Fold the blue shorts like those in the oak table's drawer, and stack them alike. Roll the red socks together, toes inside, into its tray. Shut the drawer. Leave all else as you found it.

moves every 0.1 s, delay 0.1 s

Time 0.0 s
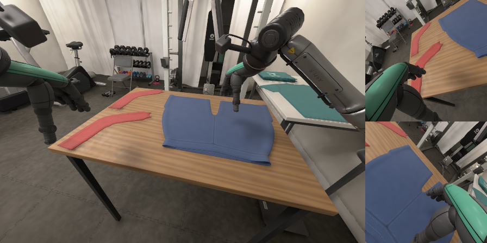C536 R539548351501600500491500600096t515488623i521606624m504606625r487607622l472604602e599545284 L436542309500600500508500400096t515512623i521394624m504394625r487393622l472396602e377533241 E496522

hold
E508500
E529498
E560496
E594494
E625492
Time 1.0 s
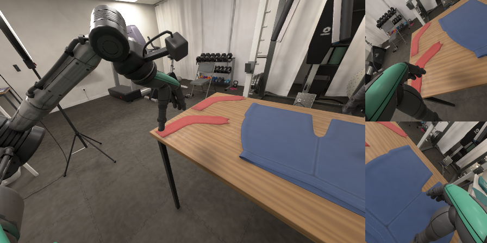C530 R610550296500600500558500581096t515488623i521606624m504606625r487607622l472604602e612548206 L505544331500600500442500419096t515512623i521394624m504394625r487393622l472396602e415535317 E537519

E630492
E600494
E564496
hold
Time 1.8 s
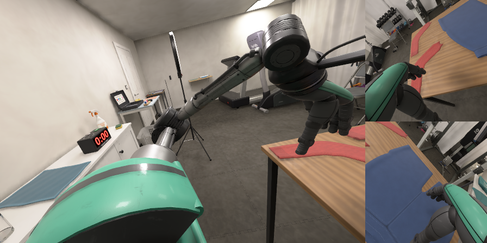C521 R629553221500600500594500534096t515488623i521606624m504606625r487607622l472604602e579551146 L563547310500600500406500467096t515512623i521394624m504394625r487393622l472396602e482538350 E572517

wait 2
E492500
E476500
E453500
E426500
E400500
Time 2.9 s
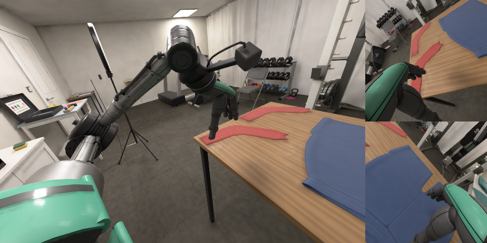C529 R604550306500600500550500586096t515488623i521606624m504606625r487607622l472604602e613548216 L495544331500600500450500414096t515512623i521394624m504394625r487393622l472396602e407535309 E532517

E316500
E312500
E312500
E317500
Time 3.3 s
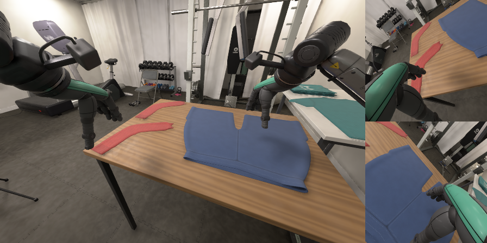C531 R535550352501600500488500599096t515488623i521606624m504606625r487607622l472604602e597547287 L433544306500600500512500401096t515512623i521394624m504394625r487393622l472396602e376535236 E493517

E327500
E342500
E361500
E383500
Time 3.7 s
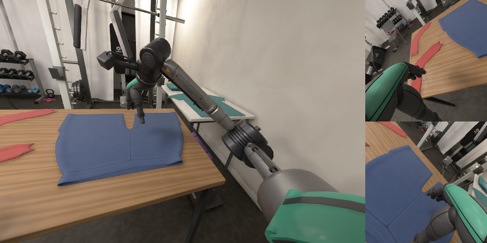C526 R438551341500600500422500563096t515488623i521606624m504606625r487607622l472604602e528549337 L397545237500600500578500437096t515512623i521394624m504394625r487393622l472396602e405537147 E449517

E407500
E435500
E462500
hold
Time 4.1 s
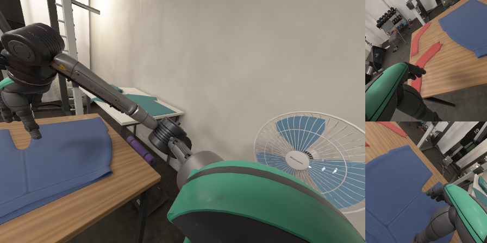C522 R406553315500600500406500535096t515488623i521606624m504606625r487607622l472604602e492551340 L399547204500600500594500465096t515512623i521394624m504394625r487393622l472396602e436538121 E431517

hold
hold
hold
hold
hold
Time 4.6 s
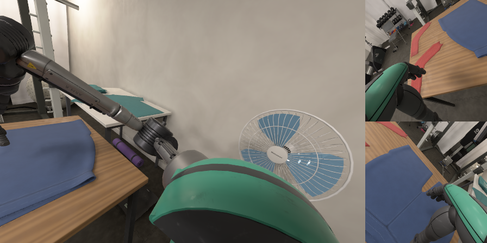C521 R402553311500600500405500531096t515488623i521606624m504606625r487607622l472604602e488551340 L400547200500600500595500469096t515512623i521394624m504394625r487393622l472396602e440538119 E428517

hold
B501504499
B502510497
B503519495
B505526494
R499499497 B506533492
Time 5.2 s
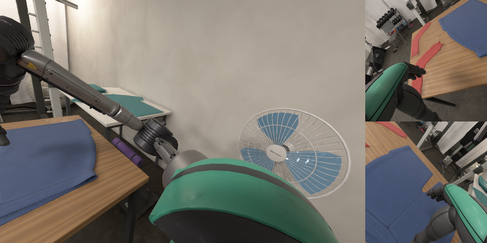C521 R402553311500600500405500531096t515488623i521606624m504606625r487607622l472604602e487551338 L400547200500600499595500469096t515512623i521394624m504394625r487393622l472396602e438538117 E428517

L499500498 B508539491
B509546489
B510552487
B511557485
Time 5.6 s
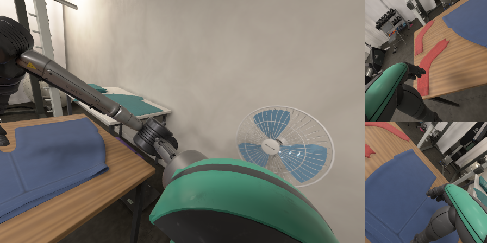C521 R402553311500600500405500531096t515488623i521606624m504606625r487607622l472604602e488551339 L400547200500600499595500469096t515512623i521394624m504394625r487393622l472396602e440538118 E428517

B512562485
B513566484
B513569483
B514572482
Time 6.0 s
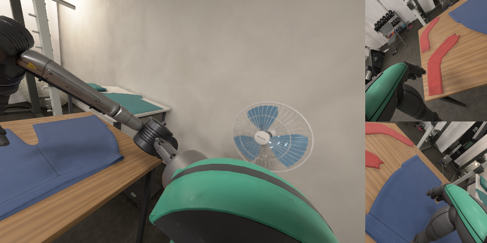C521 R402553311500600500405500531096t515488623i521606624m504606625r487607622l472604602e487551337 L400547200500600500595500469096t515512623i521394624m504394625r487393622l472396602e437538116 E428517

B515574482
B515576481
B515576481
B515576481
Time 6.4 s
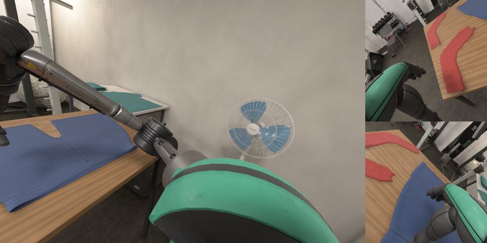C521 R402553311500600500405500531096t515488623i521606624m504606625r487607622l472604602e487551336 L400547200500600500595500469096t515512623i521394624m504394625r487393622l472396602e437538116 E428517

B515575482
B514573482
B514571482
B513568483
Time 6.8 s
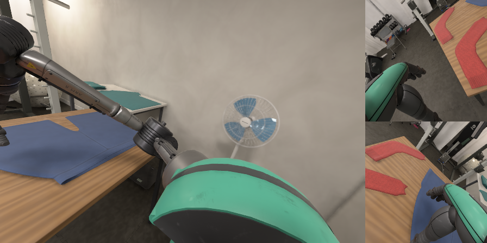C521 R402553311500600501405500531096t515488623i521606624m504606625r487607622l472604602e487551337 L400547200500600500595500469096t515512623i521394624m504394625r487393622l472396602e438538116 E428517

B513565484
B511560485
B511555486
B509549488
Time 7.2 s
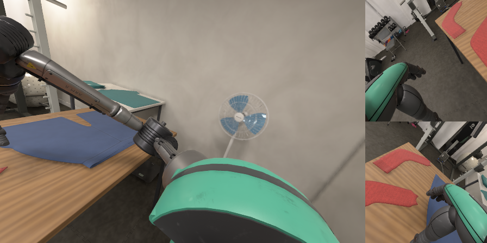C521 R402553311500600501405500531096t515488623i521606624m504606625r487607622l472604602e488551340 L400547200500600500595500469096t515512623i521394624m504394625r487393622l472396602e440538119 E428517

B508543490
B507536491
B506529493
B504522494
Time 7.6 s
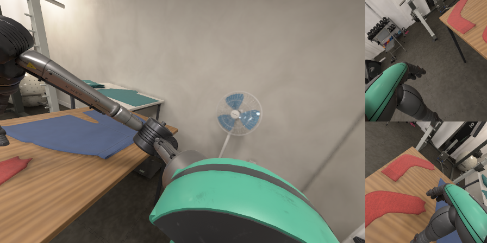C521 R402553311500600501405500531096t515488623i521606624m504606625r487607622l472604602e488551340 L400547200500600500595500469096t515512623i521394624m504394625r487393622l472396602e440538119 E428517

B502515496
B501508498
hold
hold
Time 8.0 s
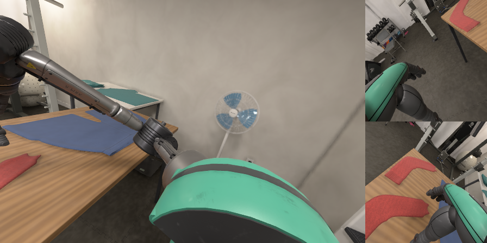C521 R402553311500600501405500531096t515488623i521606624m504606625r487607622l472604602e488551340 L400547200500600500595500469096t515512623i521394624m504394625r487393622l472396602e440538119 E428517

hold
hold
hold
B500501499
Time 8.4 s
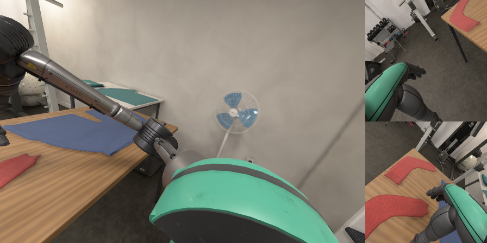C521 R402553311500600500405500531096t515488623i521606624m504606625r487607622l472604602e488551340 L400547200500600500595500469096t515512623i521394624m504394625r487393622l472396602e440538119 E428517

B501506497
B501515492
B502526487
B503535481
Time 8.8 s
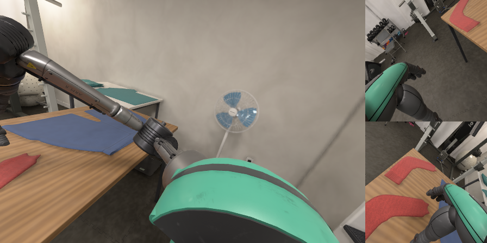C522 R402553311500600500405500531096t515488623i521606624m504606625r487607622l472604602e488551337 L400547200500600499595500469096t515512623i521394624m504394625r487393622l472396602e438538117 E428517

B505544477
B506552473
B507558469
B508563466
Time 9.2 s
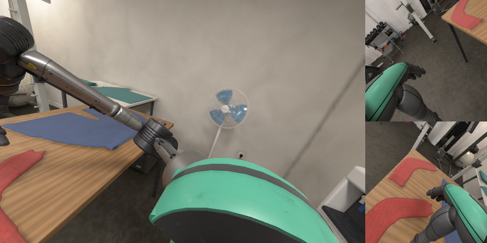C521 R402553311500600500405500531096t515488623i521606624m504606625r487607622l472604602e488551339 L400547200500600500595500469096t515512623i521394624m504394625r487393622l472396602e440538118 E428517

B508567464
B508570464
B508571463
B509570463
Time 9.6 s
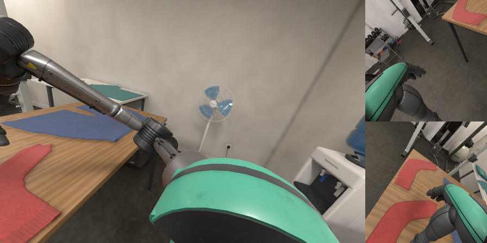C521 R402553311500600500405500531096t515488623i521606624m504606625r487607622l472604602e488551337 L400547200500600500595500469096t515512623i521394624m504394625r487393622l472396602e437538117 E428517

B509568463
B508565466
B507560468
B506554472
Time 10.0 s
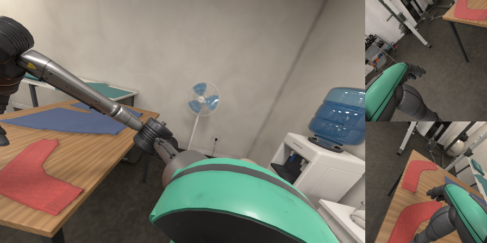C521 R402553311500600501405500531096t515488623i521606624m504606625r487607622l472604602e488551338 L400547200500600500595500469096t515512623i521394624m504394625r487393622l472396602e438538117 E428517

B505546475
B504538480
B503529484
B502520490
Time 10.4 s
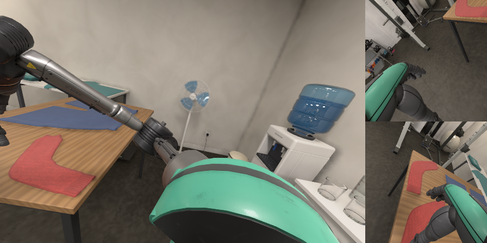C521 R402553311500600501405500531096t515488623i521606624m504606625r487607622l472604602e488551339 L400547200500600500595500469096t515512623i521394624m504394625r487393622l472396602e439538119 E428517

B500510495
B500503496
B500501490
B500503480
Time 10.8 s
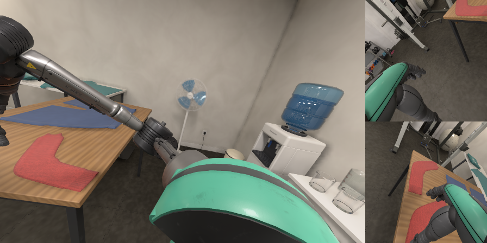C521 R402553311500600501405500531096t515488623i521606624m504606625r487607622l472604602e488551340 L400547200500600500595500469096t515512623i521394624m504394625r487393622l472396602e439538120 E428517

B500506470
B500508461
B500509453
B500511445
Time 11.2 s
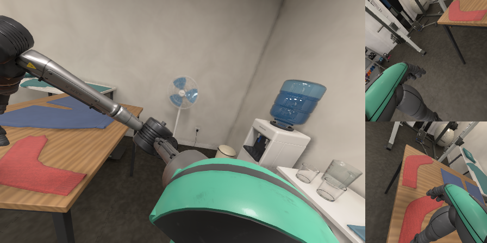C521 R402553311500600501405500531096t515488623i521606624m504606625r487607622l472604602e490551340 L400547200500600500595500469096t515512623i521394624m504394625r487393622l472396602e438538120 E428517

B501512438
B501513432
B501514426
B500515421
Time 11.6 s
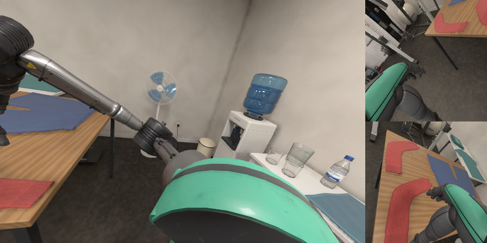C521 R402553311500600500405500531096t515488623i521606624m504606625r487607622l472604602e488551340 L400547200500600500595500469096t515512623i521394624m504394625r487393622l472396602e440538119 E428517

B501516417
B501516414
B501517412
B501517411
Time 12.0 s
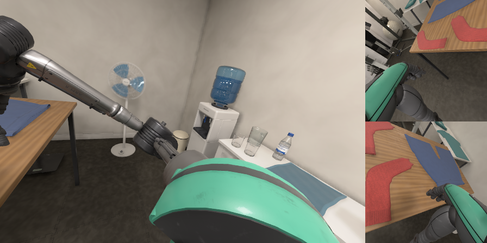C521 R402553311500600500405500531096t515488623i521606624m504606625r487607622l472604602e488551340 L400547200500600500595500469096t515512623i521394624m504394625r487393622l472396602e440538119 E428517

B501517412
B501516413
B501516416
B501515419
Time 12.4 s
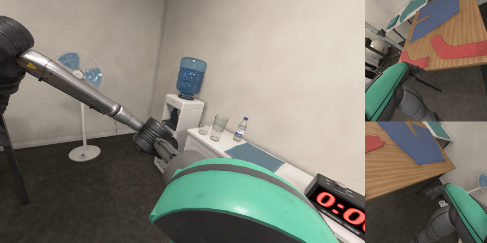C521 R402553311500600500405500531096t515488623i521606624m504606625r487607622l472604602e488551340 L400547200500600500595500469096t515512623i521394624m504394625r487393622l472396602e440538119 E428517

B501515423
B500514429
B500513435
B500511442
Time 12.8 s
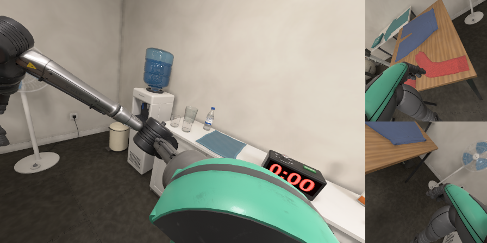C521 R402553311500600500405500531096t515488623i521606624m504606625r487607622l472604602e491551340 L400547200500600500595500469096t515512623i521394624m504394625r487393622l472396602e438538120 E428517

B501509449
B501508457
B500506466
B500505475
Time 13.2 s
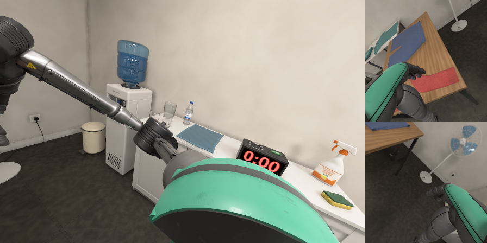C521 R402553311500600500405500531096t515488623i521606624m504606625r487607622l472604602e488551340 L400547200500600500595500469096t515512623i521394624m504394625r487393622l472396602e440538119 E428517

B500503485
hold
hold
hold
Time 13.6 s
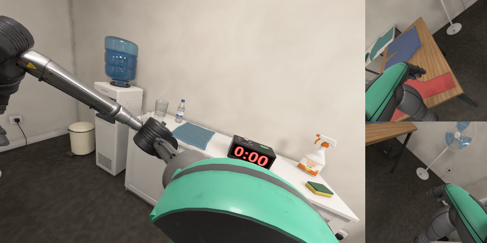C521 R402553311500600500405500531096t515488623i521606624m504606625r487607622l472604602e488551340 L400547200500600500595500469096t515512623i521394624m504394625r487393622l472396602e440538119 E428517

hold
E502500
E517500
E544500
E579500
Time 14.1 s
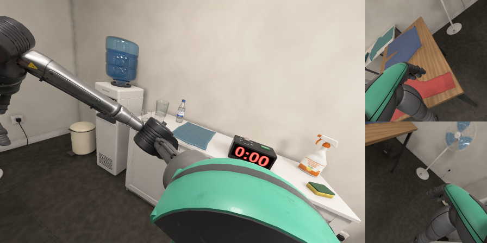C522 R407553317500600500407500536096t515488623i521606624m504606625r487607622l472604602e494551340 L399547205500600500593500464096t515512623i521394624m504394625r487393622l472396602e434538122 E431517

E612500
E638500
E654500
E658500
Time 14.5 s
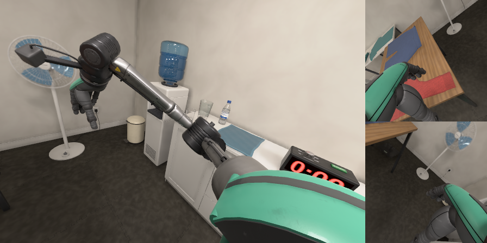C527 R452551347500600500430500571096t515488623i521606624m504606625r487607622l472604602e541549333 L399545249500600500570500428096t515512623i521394624m504394625r487393622l472396602e396536159 E456517

E651501
E631501
E602500
E565500
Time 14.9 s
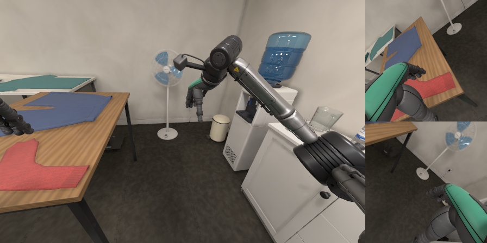C531 R534549352501600500487500599096t515488623i521606624m504606625r487607622l472604602e597547287 L433543306500600500513500401096t515512623i521394624m504394625r487393622l472396602e376535235 E493517

hold
hold
hold
hold
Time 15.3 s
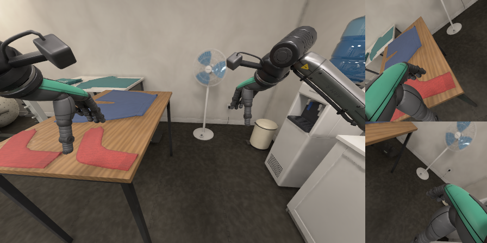C531 R548549348501600500498500600096t515488623i521606624m504606625r487607622l472604602e603547276 L442543313500600500501500400096t515512623i521394624m504394625r487393622l472396602e378535249 E500517

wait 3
B500501500
B500504500
B499508499
B499512499
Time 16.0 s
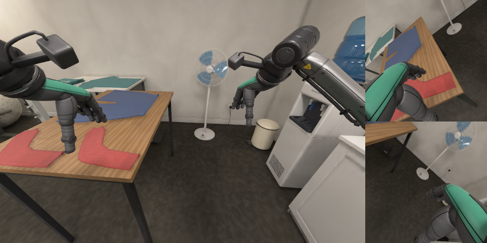C531 R548550347500600500499500600096t515488623i521606624m504606625r487607622l472604602e602547275 L442543313500600500501500400096t515512623i521394624m504394625r487393622l472396602e378535250 E500517

B498515499
B498518499
B498522498
B498525498
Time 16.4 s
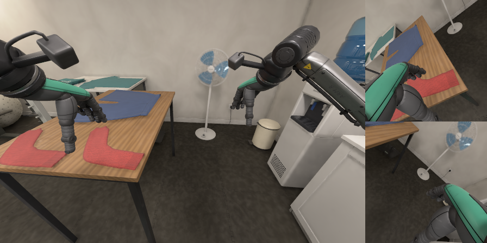C531 R548549347500600500499500600096t515488623i521606624m504606625r487607622l472604602e603547276 L442543313500600500501500400096t515512623i521394624m504394625r487393622l472396602e378535250 E500517

B498529498
B497532498
B497535497
B496538497
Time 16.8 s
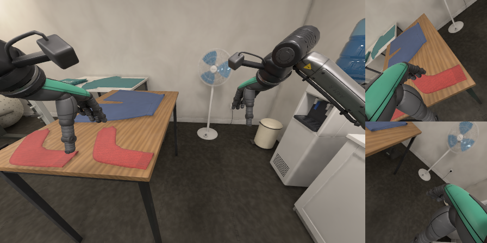C531 R548549347500600500499500600096t515488623i521606624m504606625r487607622l472604602e603547276 L442543313500600500501500400096t515512623i521394624m504394625r487393622l472396602e378535250 E500517

B496541497
B496544497
B496547497
B496550496
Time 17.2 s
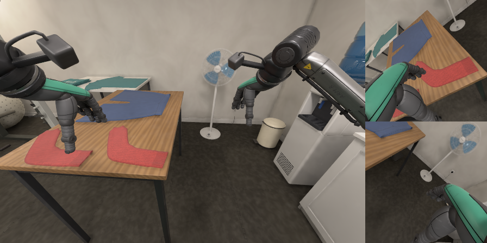C531 R548549347500600500499500600096t515488623i521606624m504606625r487607622l472604602e600547275 L442543313500600500501500400096t515512623i521394624m504394625r487393622l472396602e376535250 E500517

B496553496
B495555496
B495557496
B495559495
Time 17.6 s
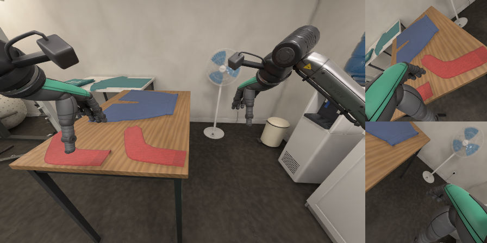C531 R548549347500600500499500600096t515488623i521606624m504606625r487607622l472604602e603547276 L442543313500600500501500400096t515512623i521394624m504394625r487393622l472396602e378535249 E500517

B495561495
B494563496
B494564496
B494566495
